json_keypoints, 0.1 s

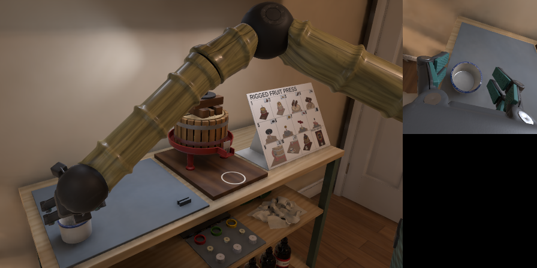R 828 262 836, 73 -23 -65, -31 -95 0, 91. Camera 227 542 1274, 56 -74 -37, -79 -62 3
{"arm": {"points": [741.1, 290.0, 913.4, 845.5, 314.9, 836.0, 811.2, 208.9, 835.9]}}

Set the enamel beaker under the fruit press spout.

{"arm": {"points": [745.9, 288.1, 891.9, 850.4, 313.2, 814.8, 816.3, 207.2, 814.6]}}
